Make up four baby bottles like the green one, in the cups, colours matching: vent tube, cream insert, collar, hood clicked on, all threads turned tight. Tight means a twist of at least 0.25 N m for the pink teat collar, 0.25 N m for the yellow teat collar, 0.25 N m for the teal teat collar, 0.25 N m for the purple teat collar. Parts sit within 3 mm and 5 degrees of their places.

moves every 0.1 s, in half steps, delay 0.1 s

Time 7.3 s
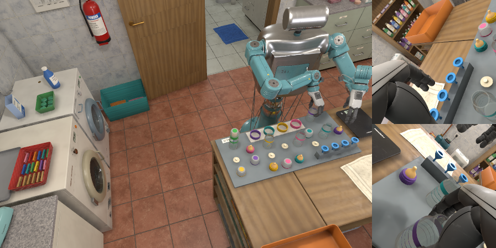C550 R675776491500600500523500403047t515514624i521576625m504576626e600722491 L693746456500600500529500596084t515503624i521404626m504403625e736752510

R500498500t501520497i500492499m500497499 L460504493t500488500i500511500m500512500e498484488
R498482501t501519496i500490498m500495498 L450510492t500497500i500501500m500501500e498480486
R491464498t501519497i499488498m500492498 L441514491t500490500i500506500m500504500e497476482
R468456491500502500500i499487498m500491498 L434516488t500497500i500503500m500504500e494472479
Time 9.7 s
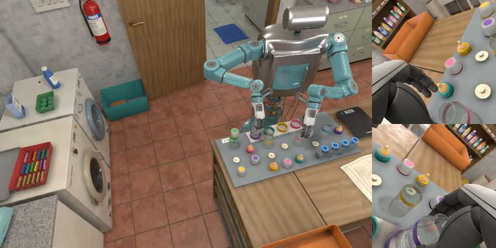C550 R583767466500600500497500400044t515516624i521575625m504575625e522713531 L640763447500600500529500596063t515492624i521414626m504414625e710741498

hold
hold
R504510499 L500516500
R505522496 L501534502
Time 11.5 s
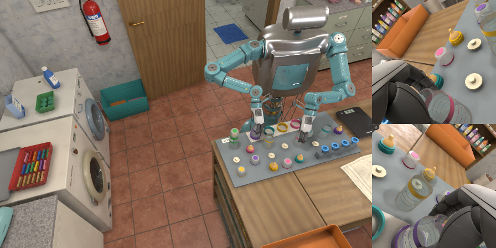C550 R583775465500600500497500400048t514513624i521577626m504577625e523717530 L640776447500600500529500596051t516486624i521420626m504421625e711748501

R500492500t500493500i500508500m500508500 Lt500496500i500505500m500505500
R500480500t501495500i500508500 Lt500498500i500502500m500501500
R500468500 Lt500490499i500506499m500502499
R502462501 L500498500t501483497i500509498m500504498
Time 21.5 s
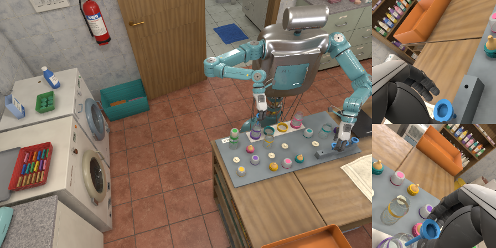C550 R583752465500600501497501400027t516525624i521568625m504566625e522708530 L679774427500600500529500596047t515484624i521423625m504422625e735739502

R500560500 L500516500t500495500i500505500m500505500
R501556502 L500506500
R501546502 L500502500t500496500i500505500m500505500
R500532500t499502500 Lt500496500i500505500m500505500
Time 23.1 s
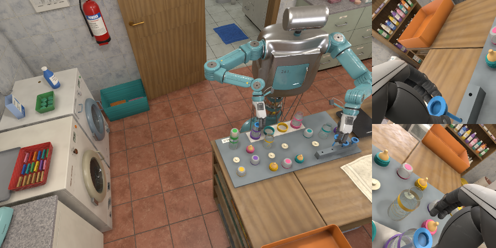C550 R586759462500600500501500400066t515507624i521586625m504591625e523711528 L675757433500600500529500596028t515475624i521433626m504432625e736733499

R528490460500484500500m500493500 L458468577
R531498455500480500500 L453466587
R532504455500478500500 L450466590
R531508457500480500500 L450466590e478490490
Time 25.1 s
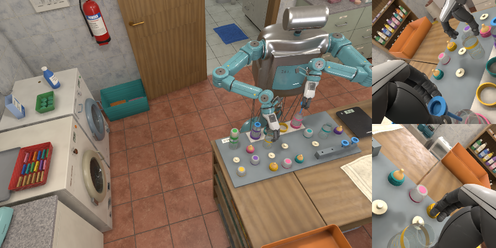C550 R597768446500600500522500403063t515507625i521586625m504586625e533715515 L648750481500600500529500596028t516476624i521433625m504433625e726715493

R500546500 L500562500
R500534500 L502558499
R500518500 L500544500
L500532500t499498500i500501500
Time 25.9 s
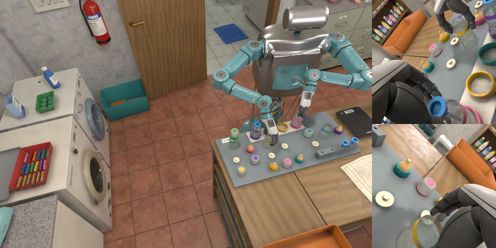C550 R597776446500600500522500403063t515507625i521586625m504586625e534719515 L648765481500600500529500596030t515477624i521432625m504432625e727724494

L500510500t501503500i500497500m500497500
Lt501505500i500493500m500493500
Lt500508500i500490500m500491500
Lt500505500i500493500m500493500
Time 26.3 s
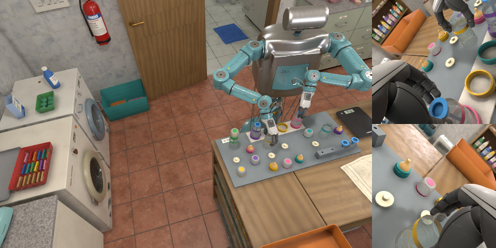C550 R597776446500600500522500403063t515507625i521586625m504586625e534719515 L648766481500600500529500596043t516483625i521425625m504425625e727724494

hold
hold
R500502500t500502500i500497500m500497500
Rt500504500i500495500m500495500 L500498500
Rt500504500i500495500m500495500 L502486499
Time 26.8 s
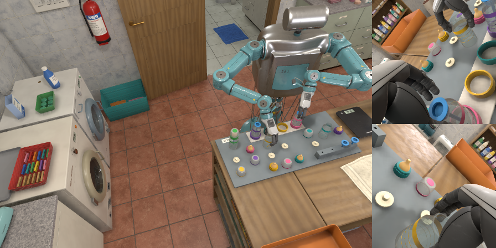C550 R597776446500600500522500403058t515510625i521582625m504583625e534719515 L648766481500600500529500596049t516485624i521422625m504421625e727724494

Rt500504500i500495500m500495500 L503476497
Rt500504500i500495500m500495500 L516472489
Rt500504500i500495500m500495500 L529476479
Rt500504500i500495500m500495500 L544482464t499499500
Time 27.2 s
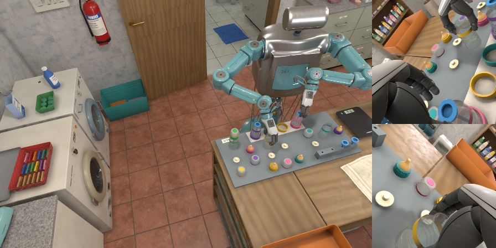C550 R597776446500600500522500403048t515514625i521577625m504577625e534719515 L652760478500600500529500596049t516485624i521422625m504421625e731721495

Rt500499500i500499500m500495500 L555488454e560484518
Ri500501500m500498500 L564494448i500501500m500501500e566486524
R500498500t500507499i500496499 L568498446e565492529
R500484500t501516498i500491499m500498499 L567500445
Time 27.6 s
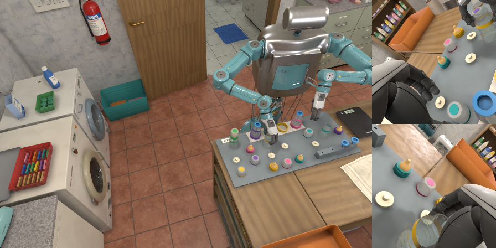C550 R597776446500600500522500403048t515513625i521576625m504575625e534719515 L664759468500600500529500596048t515485624i521422625m504422625e744719500

R503468503t501521497i499488498m500496499 L567502445
R514452512t501518497m500495498 L569506444
R529444527t501519497i499486498m500492499 L569506446
R549452546e505478490 L569506446
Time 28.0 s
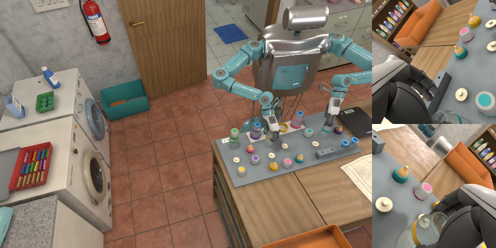C550 R601766451500600500522500402044t515516624i521575625m504574625e534715514 L681760455500600500529500596047t515485624i521422625m504422625e754719506

R562468561m500493499e512484484 L569506444
R570482567e524492474 L569510444
R572492568 L567510445
R570500567 L566512447
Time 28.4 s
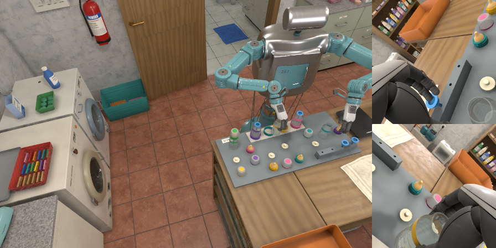C550 R614762463500600500522500403044t515516624i521575626m503574626e538713509 L694762445500600500529500596047t515485624i521422625m504422625e760719511

R567504564 L564516450e512498511
R555506552 L556520456e509498508
R541512538 L545520463
R521520521 L530522474
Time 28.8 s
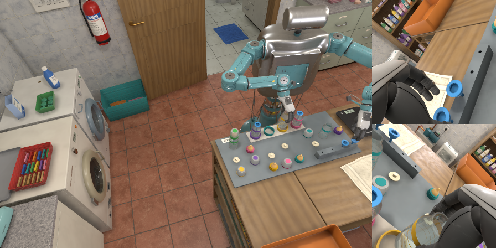C550 R626764475500600500522500403044t515516624i521575626m503574626e547715503 L707766435500600500529500596047t515485624i521422625m504422625e762719513

R509522508 L516520485
R501516502 L507514494
R500506500500498500500
hold
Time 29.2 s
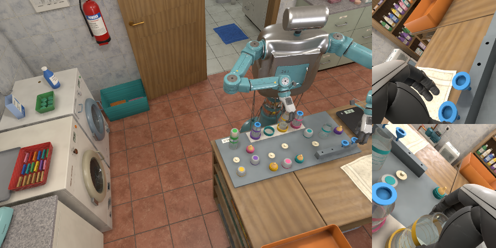C550 R627767476500600500523500403044t515516624i521575626m503574626e547717503 L708769433500600500529500596047t515485624i521422625m504422625e762720513

hold
R499510498 L499514502
R501522496 L497528503
R501528496 L498532501
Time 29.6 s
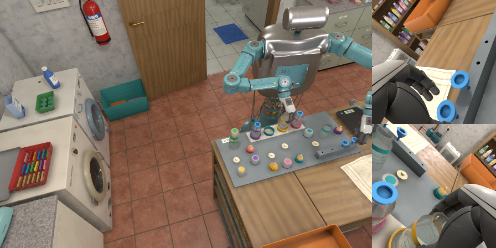C550 R627769475500600500523500403044t515516624i521575626m503574626e547719503 L708772434500600500529500596047t515485624i521422625m504422625e762722513

R501526498 L499526498
R500524500 L500516500
R500522500
R500514500
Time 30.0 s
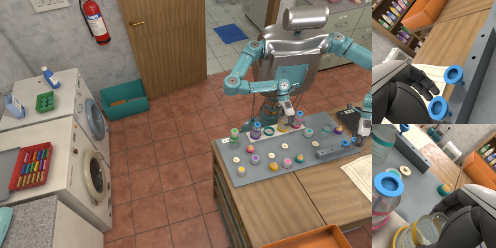C550 R627775475500600500523500403044t515516624i521575626m503574626e548722503 L708775434500600500529500596047t515485624i521422625m504422625e761723513

hold
hold
R500502500t500514498i500490498m501495498 Lt500497500i500502500m500502500
Rt500505500i500497500m500498500 L500502500t500495500i500505500m500504500
Rt500499500i500501500m500501500 Lt500495500
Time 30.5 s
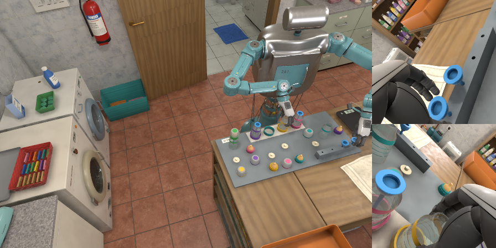C550 R627775475500600500523500403045t515515624i521575626m504574625e548722503 L708775434500600500529500596043t515482625i521424625m504424625e761723513

Ri500502500m500502500 Lt500495500i500504500m500504500
Rt500499500i500502500m500502500 Lt500496500i500504500m500504500
R500498500t500498500i500502500m500503500 Lt500496500i500504500m500504500
R500488500t501495500i500506500m500507500e499486498 Lt500496500i500504500m500504500
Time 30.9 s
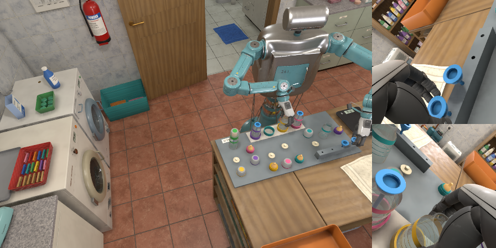C550 R627775475500600500523500403049t515513625i521577626m504576625e548722503 L708776434500600500529500596033t515477625i521430625m504429625e761723513

R500476500t501492500i500509500m500510500 L500496500t500495500i500504500m500504500
R499462498t500495500 L500482500t500495499i500504500m500504500
R499452498t500505500i500496500m501497500 L500460500t500500499i500499500m500504500
R499444498t500506500i500497500m501495500 L500434500t500497499i500501500m499500500
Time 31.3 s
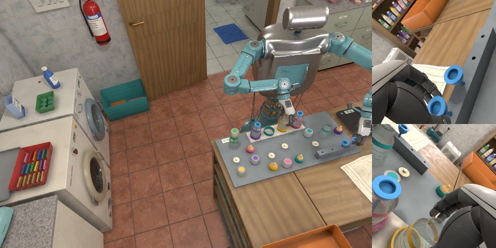C550 R627769475500600500523500403064t515507625i521585626m503585626e547717503 L708773434500600500529500596028t515475625i521432625m504432625e762722513

R497444497500498500500i500496500m500495500 L498416501m500499500
R496452493t500501500m500499500 L487404506
R492464488500496500500t500502500i500498500 L469402515e492456488
R488486481500496500500t500501500m500499500 L446416529e484458482
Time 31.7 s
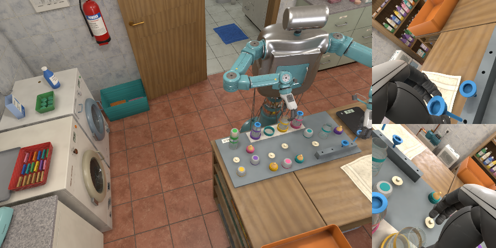C550 R626757473500600500525500403053t515512625i521580626m504580626e546712503 L705752435500600500529500596028t515474624i522432626m504431625e761714511

R484504475500494500500t500502500 L426438539e477468478
R480518466500492500500t500502500i500498500m500498500 L411462545e469480474
R473522458500490500500t500501500m500499500 L406478549e459486468
R466528450500486500500t500503500i500497500m500499500e475506522 L403486552e455488468
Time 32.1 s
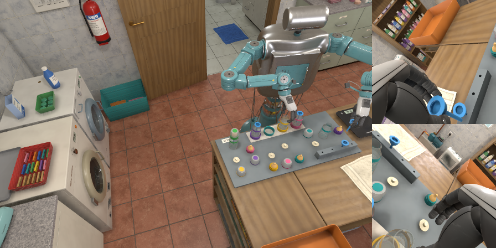C550 R623759468500600500529500404049t516514625i521579626m504578626e542713506 L690743443500600500529500596028t515474624i522432626m504431625e755709506

R464534444500480500500t500501500i500500499e475506522 L403488552e449488467
R464536442499476498500 L403490552e444488467
R461536441499476498500 L402492550e431488464
R461534439498476501500m500501500 L402490550e428484467
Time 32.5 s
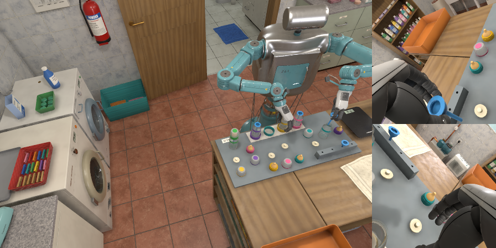C550 R615766456500600501544500410047t516515625i521578625m504578626e538715510 L669740454500600500529500596028t515474624i522432626m504431625e742706498

R463534438498474501500 L403490552
R463534440500476500500 L403492552
R464536442500478500500 L403496552t500498500m500502499
R464536444498480501500 L404500549
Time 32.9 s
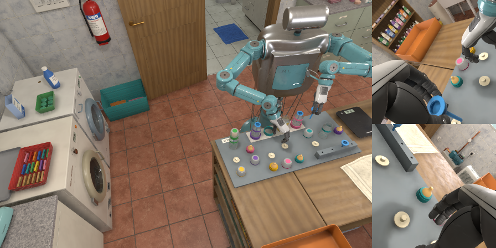C550 R607774442500600501559501419048t516515625i521578625m504579626e539718509 L647738465500600500529500596028t515474624i522432626m504431625e724703492

R465534446498484501500 L408502548
R472532454498490501500 L421510542
R476528463498494501500 L439518533e444496500
R484522474498494501500 L466526519e471504500
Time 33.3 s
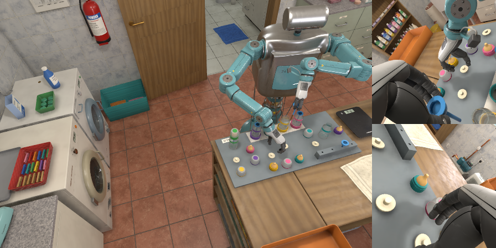C550 R601781431500600500567500425048t516515625i521578625m504579626e544722506 L629740474501600500529500596028t515474624i522432626m504431625e707702491

R491518484 L488526508
R498510492 L499520502
R499504498
R500500500500500500500
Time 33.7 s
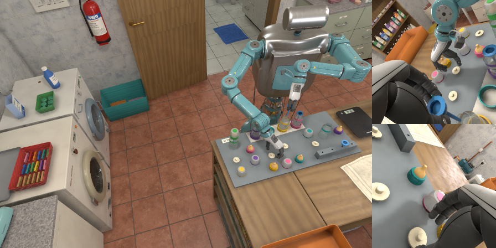C550 R599784428500600500568500427048t516515625i521578625m504579626e545723505 L626744476500600500529500596028t515474624i522432626m504431625e706704491

L500500500
R500502500 L499502498
R500518500 L500516500
R498534501 L500532500m500501500
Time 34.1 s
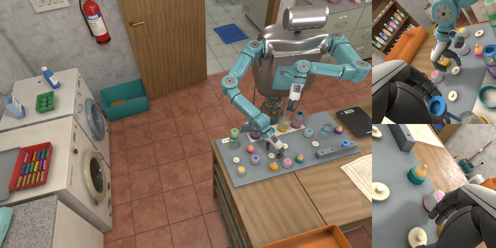C550 R599787428500600500568500427048t516515625i521578625m504579626e545724505 L626747476500600500529500596028t515474624i522432626m504431625e706705491

R498538501 L502548499
R500534500t499503500i500498501m500497500 L500556500
R502522499t499505500i500496501m500494500 L500560500
Ri500495500 L500556500
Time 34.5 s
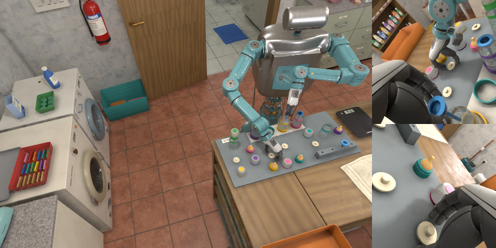C550 R599792428500600500568500427043t515518625i521576626m504575626e547728505 L626758476500600500529500596028t515474624i522432626m504431625e706711491

Rt500505500i500494500m500494500 L500546500
Rt500505500i500494500m500494500 L500534500t500499500m500501500
Rt500505500i500495500m500494500 L500522500i500501500m500501500
Rt500506500i500494500m500494500 L500514500t500501500i500499500m500499500
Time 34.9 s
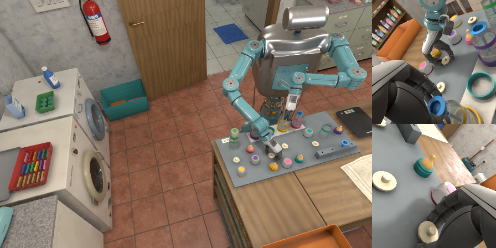C550 R599792428500600500568500427034t515520625i521570626m504568626e547728505 L626765476500600500529500596028t515475625i522432626m504432625e706716491

Rt500507500i500494500m500494500 L500510500t500501500i500498500m500498500e502498499
R500500500t500503499i500499499m500499499 L500512500t500502500i500497500m500497501
R500486500t501504499i500499499 Lt500502500i500497500m500497500
R503468503e490476501 L502502499t500502500m500498500
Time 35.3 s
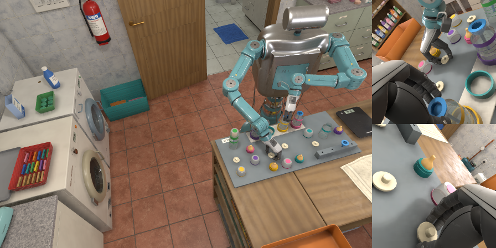C550 R599791428500600500568500427032t515521625i521568625m504567625e546727505 L626766476500600500529500596034t515478625i522429626m504428625e706716491

R515446514m500499500 L504484499t500507500i500493500m500492500
R530436531i500498500 L510468497t500513500i500488500m500488500
R545436547 L532466488500504500500t500513500i500487500m500488500
R555442557 L559472480500506500500m500493500
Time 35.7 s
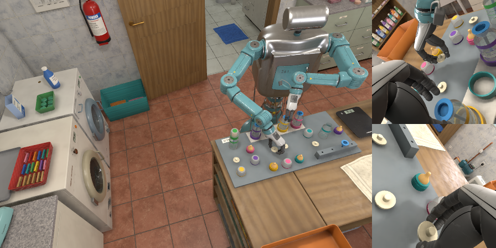C550 R605779435500600499568500427032t515521625i521569626m504568626e543720507 L629761475500600500530500595056t515488625i522418626m504417625e710714491

R563448563 L585482470500510500500
R566454566 L599490466500514500500e611490515
R567458570 L604498465500516500500e618492525
R567462570 L604502465500518500500e615498537
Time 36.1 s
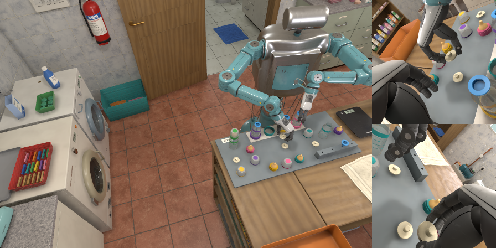C550 R618769449500600499568500427032t515521625i521569626m504568626e541715507 L649759468500600499539501592063t515492625i522414626m504414625e732712494

R569464569 L606506464502518499500
R569464569 L604506465502518499500
R569466571e529480477 L597508467500514500500
R569466571t499503499m500498499 L585510469500510500500
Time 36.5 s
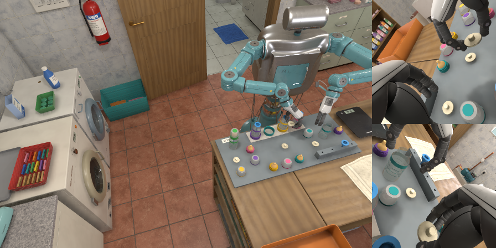C550 R635760466500600499568500427032t515521625i521569626m504568626e546712503 L673760460500600500551500586063t515492625i522414626m504414625e753713505

R566468568 L564512477
R561472563 L542514486500502500500
R551480554 L521510492
R540490542
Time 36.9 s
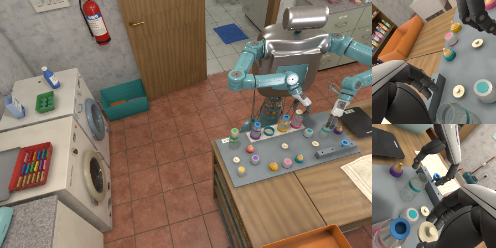C550 R647755479500600499568500427032t515521624i521568626m504567625e555709498 L681762457500600500552500585063t515492625i522414626m504414625e760714510

R524506524
R509518510
hold
R500506500
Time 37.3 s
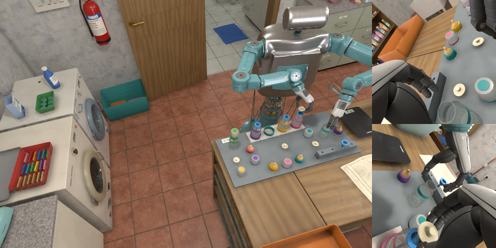C550 R649757481500600500568500427032t515521624i521568626m504567625e558710496 L681762457500600500552500585063t515492625i522414626m504414625e760714510

hold
hold
R499516498 L499516502
R501530498 L499534502
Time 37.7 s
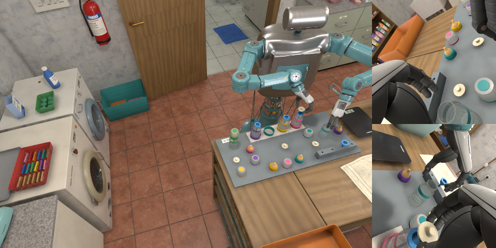C550 R649759481500600500568500427032t515521624i521568626m504567625e558711496 L681765458500600500552500585063t515492625i522414626m504414625e760715510

R501534498e500514500 L500548500e498516501
R500530500 L500552500
R498518501 L500546500
R500506500 L500534500
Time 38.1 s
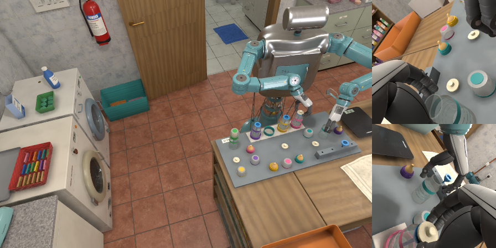C550 R649764481500600500568500427032t515521624i521568626m504567625e558714496 L681774458500600500552500585063t515492625i522414626m504414625e759719510

L500518500
hold
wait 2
Rt500502500i500499500m500499500
R500500500t500499500i500499500m500499500
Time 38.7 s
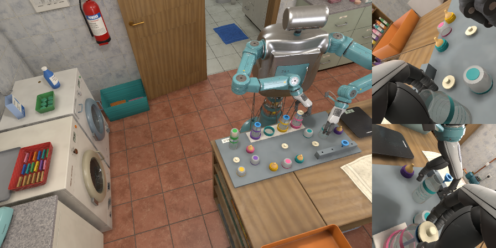C550 R649764481500600500568500427034t514520624i521569626m504568625e558714496 L681776458500600500552500585063t515492625i522414626m504414625e759720510

Ri500501500m500501500
Rt500498500i500502500m500502500
Rt500498500i500503500m500503500
R500496500t500497500i500504500m500503500
R500478500t500494500i500509500m500509500
R501462498t501496500i500507500
R512462486t501499500
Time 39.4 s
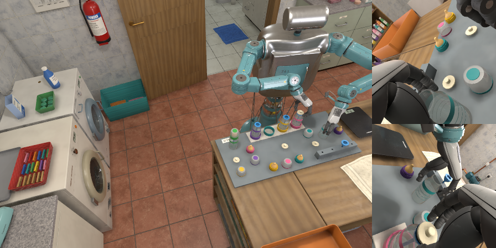C550 R649761481500600500568500427045t514515624i521576626m504574625e558712496 L681776458500600500552500585063t515492625i522414626m504414625e759720510

R524476476
R527496471m500501500
R524514474 Lt500497500i499502500m500503500
R512524484 L500502500t500495500i499504500m500505500
